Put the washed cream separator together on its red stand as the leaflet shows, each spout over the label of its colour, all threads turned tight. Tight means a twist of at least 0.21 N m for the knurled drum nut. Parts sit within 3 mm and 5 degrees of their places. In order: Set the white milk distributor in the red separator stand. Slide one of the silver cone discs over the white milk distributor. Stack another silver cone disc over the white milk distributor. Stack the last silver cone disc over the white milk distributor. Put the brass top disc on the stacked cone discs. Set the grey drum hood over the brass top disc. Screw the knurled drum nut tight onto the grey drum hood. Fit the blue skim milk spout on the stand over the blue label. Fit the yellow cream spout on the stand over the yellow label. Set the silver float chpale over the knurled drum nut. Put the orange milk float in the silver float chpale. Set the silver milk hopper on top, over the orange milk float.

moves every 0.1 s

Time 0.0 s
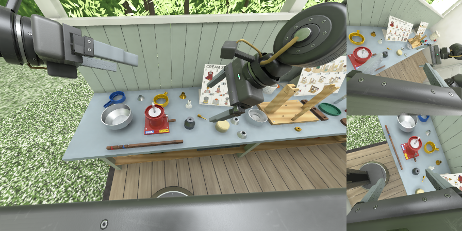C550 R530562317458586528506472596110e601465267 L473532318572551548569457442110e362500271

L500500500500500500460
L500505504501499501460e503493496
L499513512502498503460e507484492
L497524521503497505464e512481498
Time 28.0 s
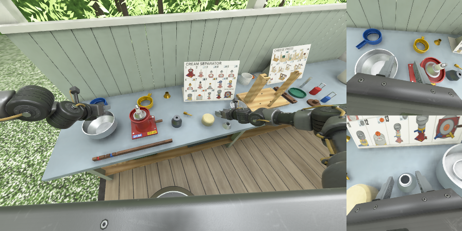C550 R588662394475565572595500532059e631573305 L410609356500564577600500500050e353542282

hold
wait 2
R500500499500500500460
R500500499500500500460
R500500500500500500460
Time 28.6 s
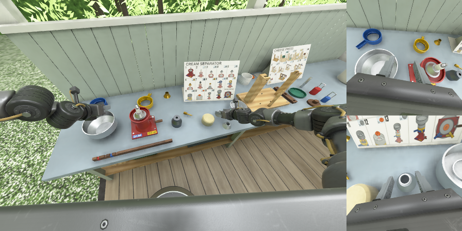C550 R589662394475565572595500532050e632573305 L410609356500564577600500500050e353542282

R500500500500500500460
R500500500500500500464
hold
R499493500e500493502
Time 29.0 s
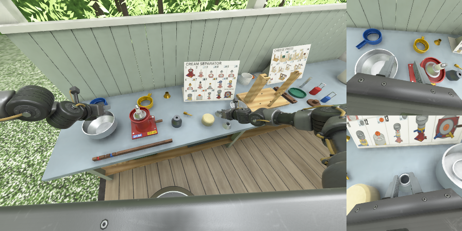C550 R589662394475565572595500532028e632573305 L410609356500564577600500500050e353542282

R497481499500499500500
R486471497501497500500
R471470492501495500500
R457471489500492500500
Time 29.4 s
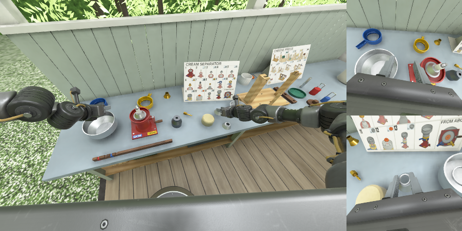C550 R583653392473564572593500536028e633568305 L410610356500564577600500500050e353543282

R449475487500491500500
R447478486500490500500e491488512
R447480485500490501500e488490514
R447479486500490501500e486490515
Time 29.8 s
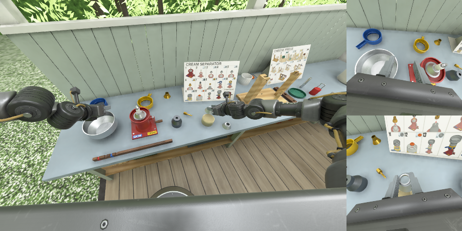C550 R561643386463564567588500548028e631563309 L410610356500564577600500500050e353543282

R446479485500491500500
R447479486500491500500
R447480485499490500500
R447480485499490500500
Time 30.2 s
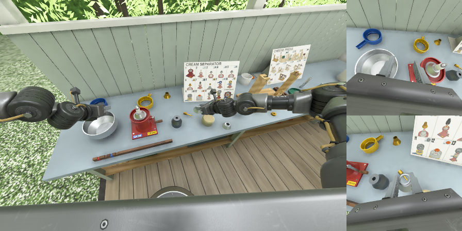C550 R539635380454564562580500559028e623560316 L410610356500564577600500500050e353543282

R447479485500490500500e473488520
R446479485500491500500e471486521
R446479485500491500500e469487520
R447479485500490500500e467485519
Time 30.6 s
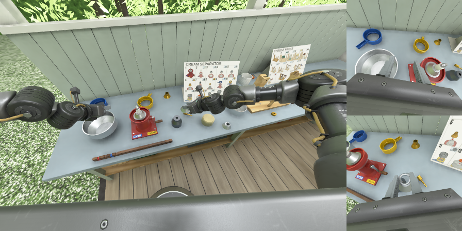C550 R517626374447564555572500570028e611555324 L410610356500564577600500500050e353543282

R447479485500490500500
R448480485500490500500
R447479485500491500500
R447479485500491500500
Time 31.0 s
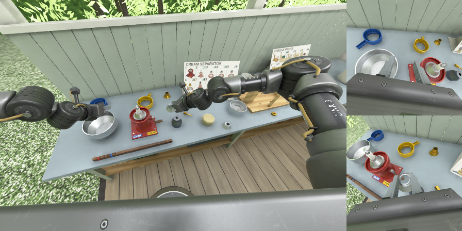C550 R495618368439564547561500579028e596549331 L410610356500564577600500500050e353543282

R447479484500491500500e458485511
R448479485500490500500e457482509
R448479485500490501500
R453481486500491501500
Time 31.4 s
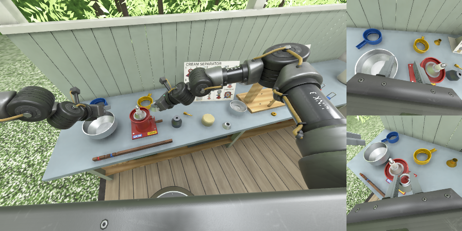C550 R473609362433564538550500587028e578542335 L410610356500564577600500500050e353543282

R464486489500494500500
R477490493500496500500
R490495497
hold
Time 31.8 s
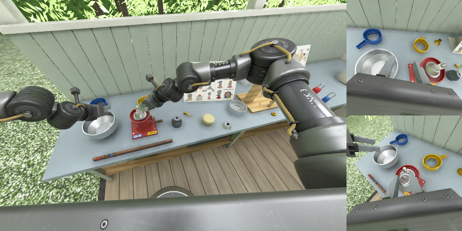C550 R462605359431564534544500590028e570540336 L411610356500564577600500500050e353543282

hold
hold
R500500499
R499500500
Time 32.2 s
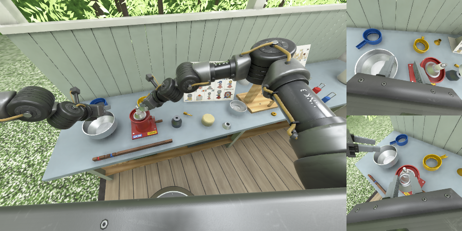C550 R462605359431564534544500590028e570540336 L410610356500564577600500500050e353543282

R492501503
R484502508
R474503512
R469505514500500499500
